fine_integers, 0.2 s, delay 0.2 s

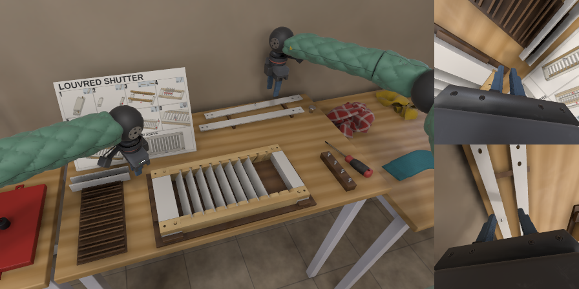R 997 -308 108, 0 1 -100, -100 -3 0, 47. L 734 268 94, 16 6 -99, 90 40 17, 14. Base. Camera 139 193 736, 68 -21 -70, -29 -96 1
99652,-30779,10778,-22546,21869,109,4679,73427,26782,9365,16503,25459,2009,1393,0,0,0

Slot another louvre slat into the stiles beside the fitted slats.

99661,-30745,10807,-22541,21865,130,4679,76064,36108,9686,20056,23602,739,1393,3,5,1
